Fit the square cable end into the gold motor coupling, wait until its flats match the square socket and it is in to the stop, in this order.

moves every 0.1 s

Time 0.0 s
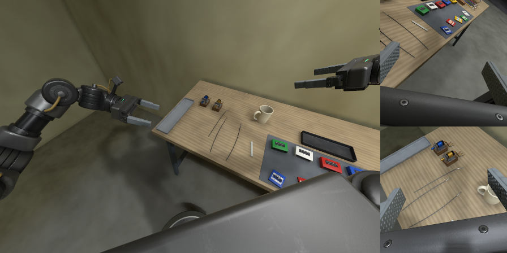C549 R595552350455555570582493557110e657544256 L468583336595529490497477403110e375576286

hold
R500499501
R499498505
R498497511502501500500
R497496520503502500500
R496495528503503499500
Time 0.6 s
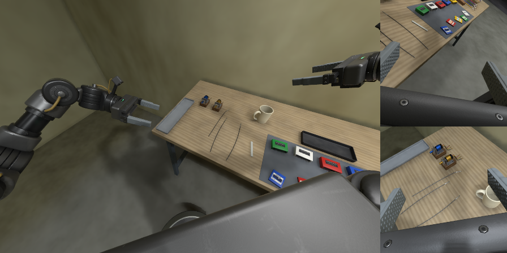C549 R594551354456553572582492556110e656544260 L468583336595529490497477403110e375576286

R495493536504504499500
R492494542505505500500
R489495548505505501500
R486498552505506502500
R484502556504508502500
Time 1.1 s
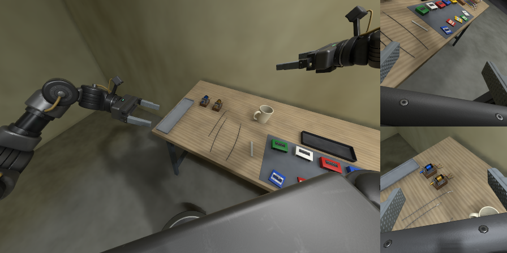C549 R589549376461548579587489549110e653545282 L468583336595529490497477403110e375576286

R482507557504509503500e479517557 Le500500500
R479514558503510503500e474523558
R477524556501511504500e468530557
R475531553499511504500e464534554
R474541548497512504500e461541549
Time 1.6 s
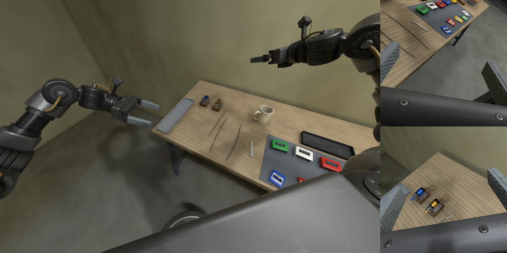C549 R579558404472544585594494534110e638557311 L468583336595529490497477403110e375576286

R474549542496513504500e457544542
R474557534494514504500e454548536
R474563527492513503500e452549529
R474568518490513502500e452548522
R475569510489512500500e452545516
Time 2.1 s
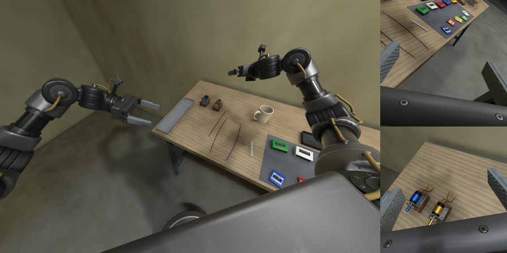C549 R566586420488553584599502513110e616580327 L468583336595529490497477403110e375576286

R476568502489511500500e455544509
R478564497489509499500e459540504
R480558492489508499500e463534501
R482551490490507499500e468529499
R485542489492505498500e473524497
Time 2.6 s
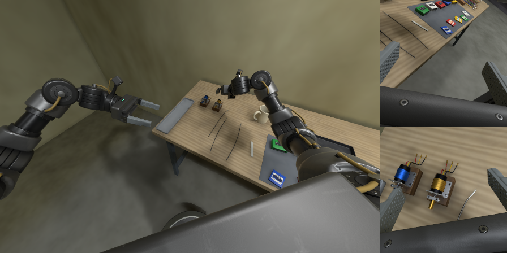C549 R555617419500568573600502498110e596599329 L468583336595529490497477403110e375576286

R488532490494504498500e480518497
R492520493496502499500e487511497
R496511496497501500500
hold
hold
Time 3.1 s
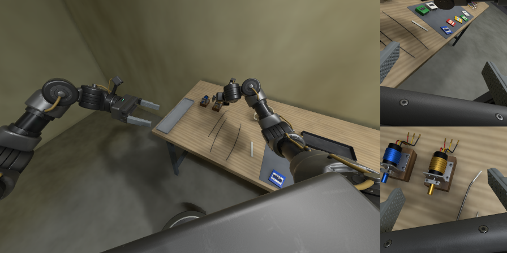C549 R551627416504573568600500494110e590604328 L468583336595529490497477403110e375576286

hold
hold
R505502502497506501460
R510505503493512503460
R512507505490516504460
R512508505489517504460e469494514
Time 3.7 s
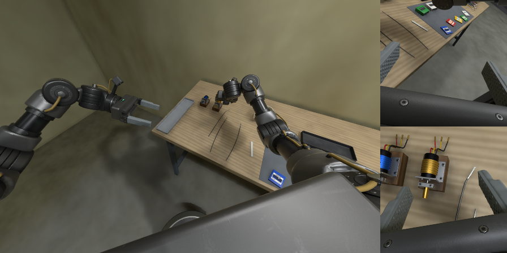C549 R555628417510579561598503481080e584602332 L468583336595529490497477403110e375576286

R513507505489517503460e466496511
R512508503489517503460e470497509
R512508503489517504469e477494508
R512508502489517504500e484493507
R511508502489517504500
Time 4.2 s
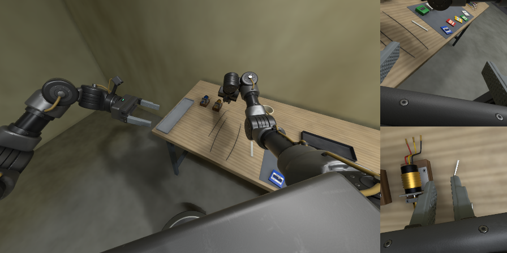C549 R561632419519590540588503453020e571599336 L468583336595529490497477403110e376576286

R509510502489517504500
R508513503490516506500
R507516503490514508500
R505519502489513510500
R502522501489513511500
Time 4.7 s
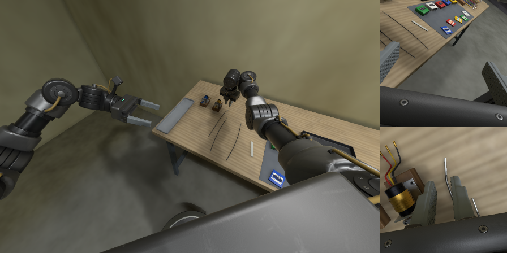C549 R564640420515597517572501431020e571588342 L468583336595529490497477403110e375576286

R500522500490512510500
R499521500492511509500
R500520500495507506500
R501519500e495500500
R500515501e496510497
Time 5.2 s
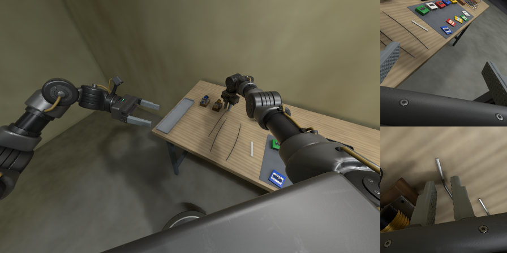C549 R565651420504600502561500421020e569578345 L468583336595529490497477403110e376576286

R500511501e496509498
hold
hold
hold
R500500500
R500501500
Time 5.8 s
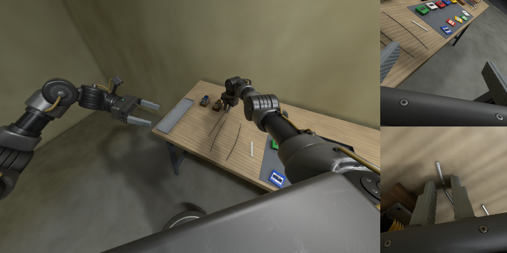C549 R565653420504600503561500421020e568580345 L468583336595529490497477403110e375576286

hold
hold
hold
R500501500
hold
hold
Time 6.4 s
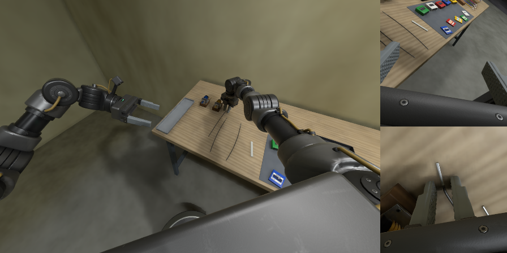C549 R565654420504600503561500421020e567580345 L468583336595529490497477403110e376576286

hold
R499500500
R499501500e499506498
Re499506498
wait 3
R500501499
hold
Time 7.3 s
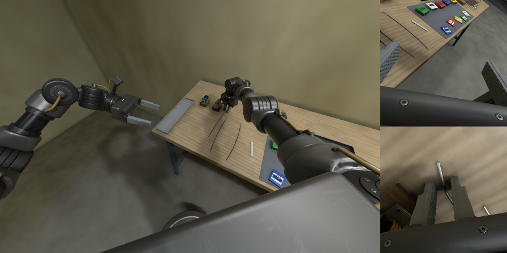C549 R564654420504600503561500421020e567582344 L468583336595529490497477403110e376576286

hold
hold
R500500500500500500480
hold
hold
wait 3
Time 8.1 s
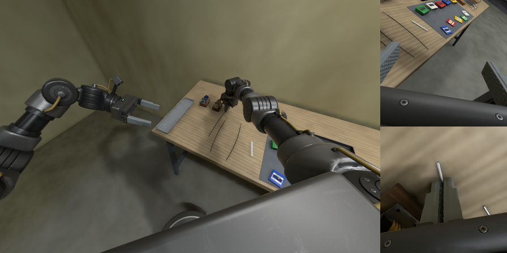C549 R564654420504600503561500421003e567582344 L468583336595529490497477403110e376576286

hold
hold
R496497497501500501500
R492493494501499502500
R486486489502498503500
R480479484503498504500
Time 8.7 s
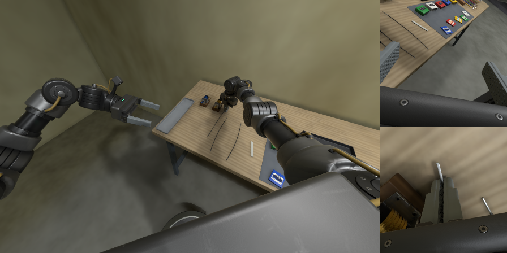C549 R561652418502600505562503422003e568588342 L468583336595529490497477403110e375576286

R475474480504498505500
R473474479505498507500
R477480484506497509500
R482489489508496510500
R487494493509495511500
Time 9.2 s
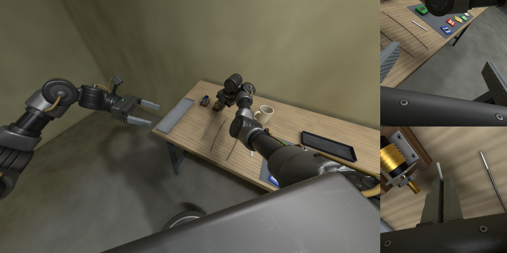C549 R550641410489598516565520426003e556602334 L468583336595529490497477403110e376576286

R490498495510495512500
R492499496511495513500e479513488
R492499497511495513500e478512487
R492500497511495513500e478509489
R492500498511494513500e479505492
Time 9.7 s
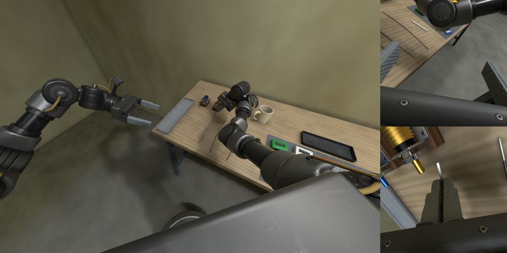C549 R545640408465588531563547438003e545608328 L468583336595529490497477403110e376576286

R493501498511494512500e479501494
R492501499511495512500e481497496
R492502498510495512500e484494500
R492501498511495513500e485490503
R493501498511495513500e487487505
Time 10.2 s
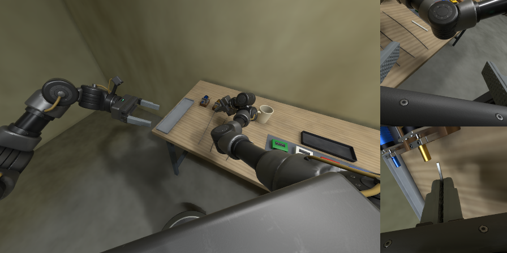C549 R542641407444571542555570455003e536606327 L468583336595529490497477403110e376576286

R492502499510495512500e491486506
R492502499510495512500e496486508
R492502498511495512500e499486510
R494501499510495512500e505487510
R496501500509495510500
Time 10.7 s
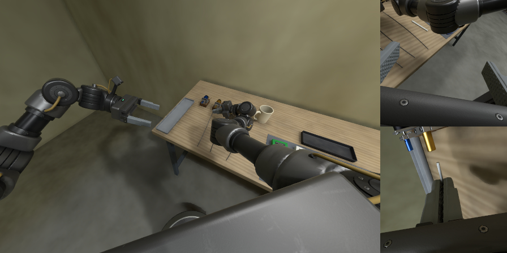C549 R538642407427548548541587474003e534599331 L468583336595529490497477403110e376576286

R498500502506497507500
R499500504
R501500505
R502501505500500500500
R502500503
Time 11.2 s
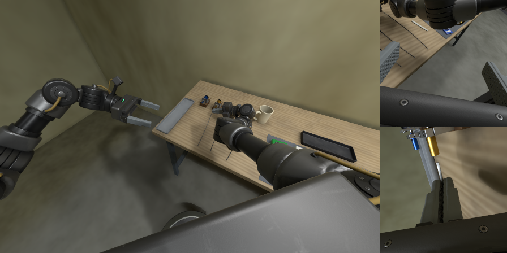C549 R537643409422541548536591480003e538600332 L468583336595529490497477403110e376576286

hold
hold
R500500500
hold
R500500501
R501499502
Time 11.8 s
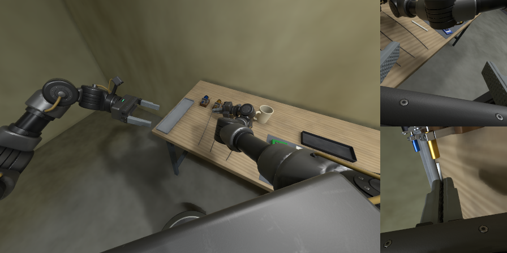C549 R538643409422541548536591480003e539600332 L468583336595529490497477403110e376576286

R502499503
R503499503
R503500503
R502500504
R501500503
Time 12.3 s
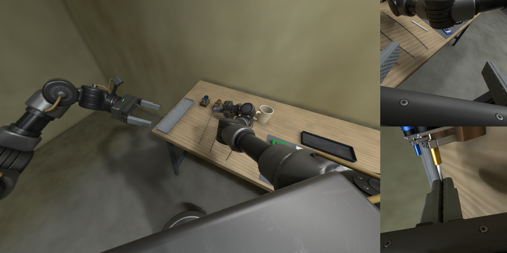C549 R539642411422541548536591480003e541601332 L468583336595529490497477403110e376576286

hold
hold
R501500502
R503500504
R504500505
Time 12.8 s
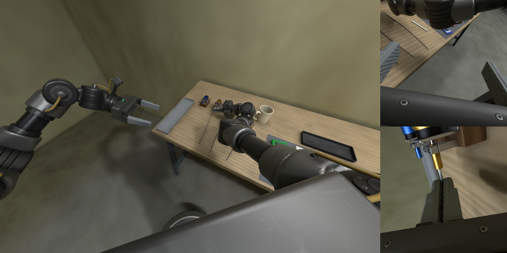C549 R539642412422541548536591480003e542602332 L468583336595529490497477403110e376576286

R504500506
R503500505
R503500504
R502500503 L500500500
hold
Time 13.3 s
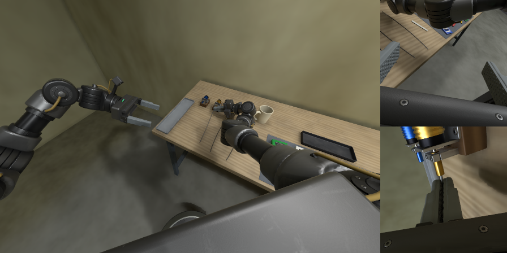C549 R540642414422541547536591480003e545603332 L468583336595529490497477403110e376576286

R502500503
hold
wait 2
R501500502
R501500501
R500500500
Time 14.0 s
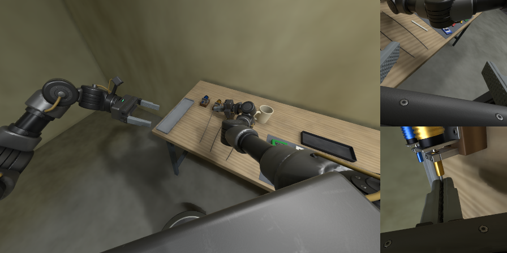C549 R540642414422541548536591480003e545603332 L468583336595529490497477403110e376576286

hold
hold
hold
R501500501
R501500502500500500521
hold
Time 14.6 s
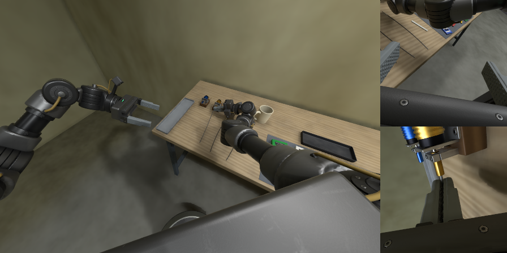C549 R540643414422541548536591480003e545603332 L468583336595529490497477403110e376576286

hold
hold
R501500500
hold
R502497498501500500506
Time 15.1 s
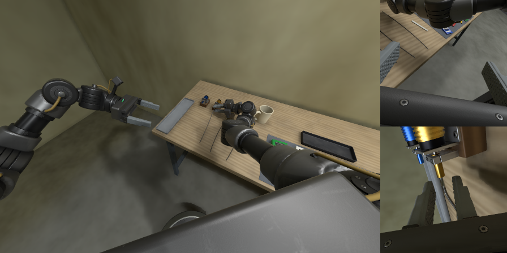C549 R541642414422541548536591480029e545603332 L468583336595529490497477403110e375576286

R509491493
R515485487500501499505
R513486487498502493500
R506490491496504486506
R502491495495505482500e471504490
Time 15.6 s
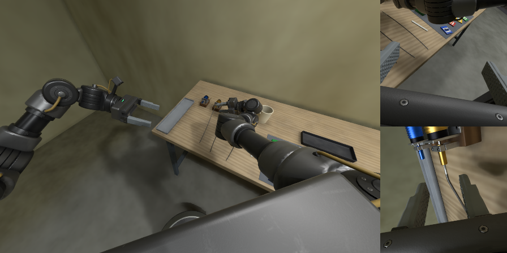C549 R546637409430552550546585476041e539597335 L468583336595529490497477403110e375576286

R500489497495505481505e472511485
R499487497496505481500e479515483
R499486497496505481506
R500486497496505481500
R500487497496505481505
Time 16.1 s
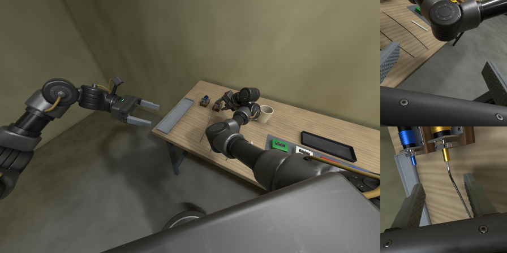C549 R546630408457575550569563465057e531604327 L468583336595529490497477403110e375576286

R499487497496505481500
R500487497496505482503
R500488497497505485500
R500491498498503489500
R500495499499502493500
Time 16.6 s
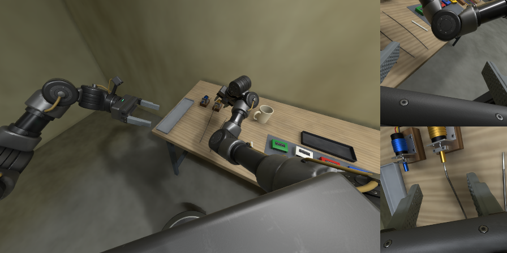C549 R546625407482586548580541456060e536611323 L468583336595529490497477403110e376576286

hold
R500500500500500500500
hold
hold
hold
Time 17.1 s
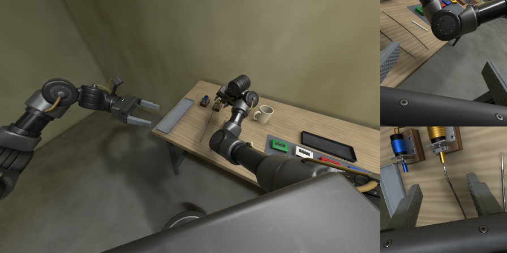C549 R546625407483586548580541456060e536611323 L468583336595529490497477403110e375576286

hold
hold
hold
hold
hold
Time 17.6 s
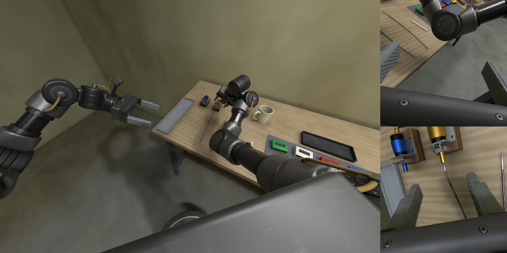C549 R546625407483586548580541456060e536611323 L468583336595529490497477403110e375576286

done
